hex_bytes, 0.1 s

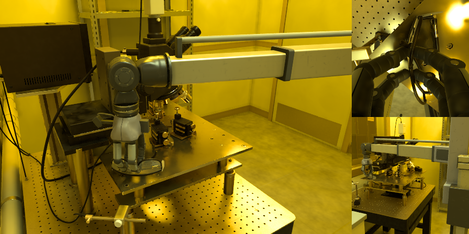R -121 386 601, 0 100 0, 18 0 98, 2, tips 18 -9 146, 18 9 146, -18 9 146, -18 -8 146. Camera 1406, 0 38 92, 100 1 0

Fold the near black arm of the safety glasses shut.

7C77EF7FC800800744FFF80080080080080F812800800800800800800
